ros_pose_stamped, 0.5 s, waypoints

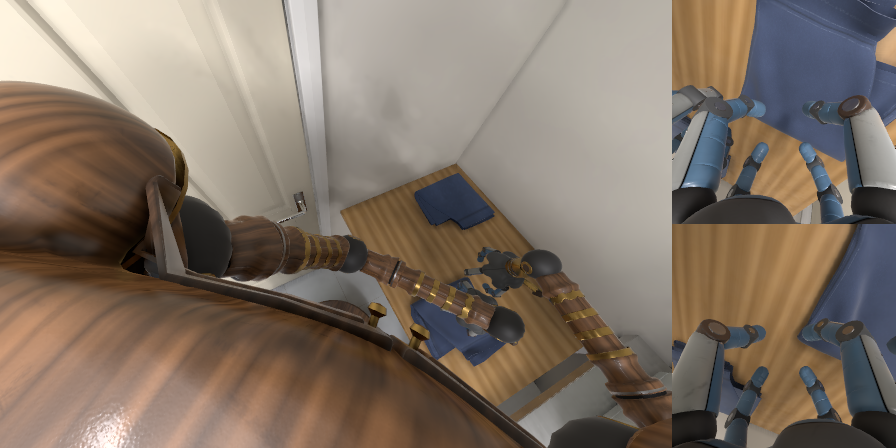R 546 -384 106, 19 0 -98, -46 89 -9, 78, tips 0 -49 179, 49 0 179, 0 49 179, -49 0 179. L 390 -338 106, 32 -4 -94, -84 -47 -27, 78, tips 0 49 179, 49 0 179, 0 -49 179, -48 0 179. Base. Camera 90 23 971, 39 21 -90, 46 -89 0
right_pose: {position: {x: 0.5464, y: -0.3844, z: 0.1058}, orientation: {x: -0.238, y: 0.966, z: -0.023, w: 0.095}}
right_gripper: {position: 0.0777}
right_thumb: {thumb_x: 0.0000, thumb_y: -0.0487, thumb_z: 0.1789}
right_index: {index_x: 0.0490, index_y: 0.0000, index_z: 0.1788}
right_middle: {middle_x: 0.0001, middle_y: 0.0487, middle_z: 0.1792}
right_ring: {ring_x: -0.0490, ring_y: -0.0001, ring_z: 0.1789}
left_pose: {position: {x: 0.3897, y: -0.3381, z: 0.1056}, orientation: {x: -0.844, y: 0.510, z: -0.152, w: 0.067}}
left_gripper: {position: 0.0781}
left_thumb: {thumb_x: 0.0000, thumb_y: 0.0489, thumb_z: 0.1790}
left_index: {index_x: 0.0486, index_y: -0.0002, index_z: 0.1790}
left_middle: {middle_x: 0.0001, middle_y: -0.0488, middle_z: 0.1789}
left_ring: {ring_x: -0.0483, ring_y: -0.0004, ring_z: 0.1792}
base: {forward: 0.0000, left: 0.0000, turn_left: 0.000}

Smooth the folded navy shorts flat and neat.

right_pose: {position: {x: 0.5410, y: -0.3827, z: 0.0998}, orientation: {x: -0.197, y: 0.974, z: -0.051, w: 0.104}}
right_gripper: {position: 0.0844}
right_thumb: {thumb_x: 0.0000, thumb_y: -0.0517, thumb_z: 0.1789}
right_index: {index_x: 0.0527, index_y: 0.0000, index_z: 0.1788}
right_middle: {middle_x: 0.0001, middle_y: 0.0517, middle_z: 0.1792}
right_ring: {ring_x: -0.0527, ring_y: -0.0001, ring_z: 0.1789}
left_pose: {position: {x: 0.3781, y: -0.3047, z: 0.1006}, orientation: {x: -0.821, y: 0.546, z: -0.160, w: 0.046}}
left_gripper: {position: 0.0846}
left_thumb: {thumb_x: 0.0000, thumb_y: 0.0527, thumb_z: 0.1790}
left_index: {index_x: 0.0516, index_y: -0.0002, index_z: 0.1790}
left_middle: {middle_x: 0.0002, middle_y: -0.0525, middle_z: 0.1790}
left_ring: {ring_x: -0.0525, ring_y: -0.0004, ring_z: 0.1793}
base: {forward: -0.0004, left: -0.0005, turn_left: 0.000}
